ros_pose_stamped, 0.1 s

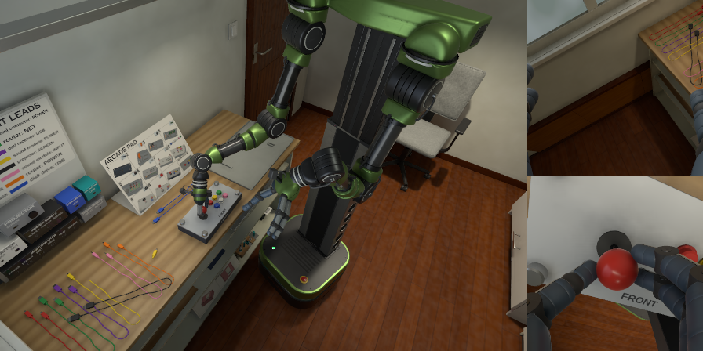R 556 -229 94, -3 -1 -100, -68 -73 3, 26, tips 0 -22 145, 12 21 146, -12 22 146. L 596 165 492, 85 5 -53, -16 -93 -34, 126, tips 0 75 145, 12 -75 147, -12 -74 146. Base. Camera 955 525 1184, -49 -49 -72, -75 65 7
right_pose: {position: {x: 0.5558, y: -0.2292, z: 0.0941}, orientation: {x: 0.931, y: -0.364, z: -0.011, w: 0.011}}
right_gripper: {position: 0.0259}
right_thumb: {thumb_x: 0.0000, thumb_y: -0.0216, thumb_z: 0.1448}
right_index: {index_x: 0.0115, index_y: 0.0214, index_z: 0.1461}
right_middle: {middle_x: -0.0115, middle_y: 0.0215, middle_z: 0.1464}
left_pose: {position: {x: 0.5962, y: 0.1654, z: 0.4920}, orientation: {x: -0.860, y: 0.154, z: -0.474, w: 0.113}}
left_gripper: {position: 0.1261}
left_thumb: {thumb_x: 0.0000, thumb_y: 0.0751, thumb_z: 0.1453}
left_index: {index_x: 0.0115, index_y: -0.0745, index_z: 0.1466}
left_middle: {middle_x: -0.0115, middle_y: -0.0743, middle_z: 0.1461}
base: {forward: 0.0000, left: 0.0000, turn_left: 0.000}

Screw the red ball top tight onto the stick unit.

right_pose: {position: {x: 0.5582, y: -0.2283, z: 0.0954}, orientation: {x: 0.874, y: -0.486, z: 0.000, w: -0.001}}
right_gripper: {position: 0.0114}
right_thumb: {thumb_x: 0.0000, thumb_y: -0.0136, thumb_z: 0.1426}
right_index: {index_x: 0.0115, index_y: 0.0159, index_z: 0.1447}
right_middle: {middle_x: -0.0115, middle_y: 0.0154, middle_z: 0.1450}
left_pose: {position: {x: 0.5965, y: 0.1654, z: 0.4920}, orientation: {x: -0.860, y: 0.154, z: -0.473, w: 0.113}}
left_thumb: {thumb_x: 0.0000, thumb_y: 0.0745, thumb_z: 0.1452}
left_index: {index_x: 0.0115, index_y: -0.0744, index_z: 0.1467}
left_middle: {middle_x: -0.0115, middle_y: -0.0743, middle_z: 0.1462}
base: {forward: -0.0001, left: 0.0000, turn_left: 0.000}
